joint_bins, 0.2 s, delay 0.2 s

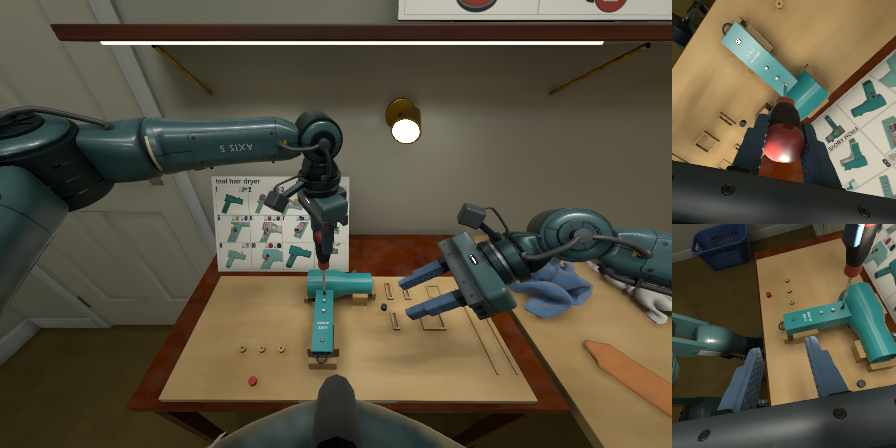R joints 83 75 -85 133 -61 49 -44, 326 -119 979, 1 77 -64, 100 0 0, 42. L joints 104 18 -96 92 -77 89 12, 452 28 982, 0 0 -100, 87 50 0, 31. Torso joints 349. Base. Head 0 38. Camera 116 0 1290, 79 0 -61, 0 -100 0

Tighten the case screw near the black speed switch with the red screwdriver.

128 128 128 128 128 128 128 98 123 129 134 129 124 132 41 0 128 128 128 128 128 128
